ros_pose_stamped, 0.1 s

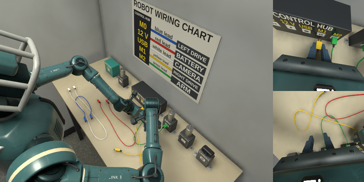R 498 -147 133, -2 0 -100, 0 100 0, 34. L 606 48 47, 71 0 -71, 0 -100 0, 17. Base. Camera 123 -541 954, 43 57 -70, 80 -61 0
right_pose: {position: {x: 0.4982, y: -0.1470, z: 0.1327}, orientation: {x: -0.001, y: -1.000, z: 0.000, w: 0.010}}
right_gripper: {position: 0.0338}
left_pose: {position: {x: 0.6059, y: 0.0483, z: 0.0472}, orientation: {x: 0.924, y: 0.001, z: 0.383, w: 0.000}}
left_gripper: {position: 0.0168}
base: {forward: 0.0000, left: 0.0000, turn_left: 0.000}

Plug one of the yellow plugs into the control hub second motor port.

right_pose: {position: {x: 0.4981, y: -0.1469, z: 0.1326}, orientation: {x: -0.001, y: -1.000, z: 0.000, w: 0.010}}
left_pose: {position: {x: 0.6129, y: 0.0476, z: 0.0467}, orientation: {x: 0.923, y: 0.001, z: 0.384, w: 0.000}}
left_gripper: {position: 0.0000}
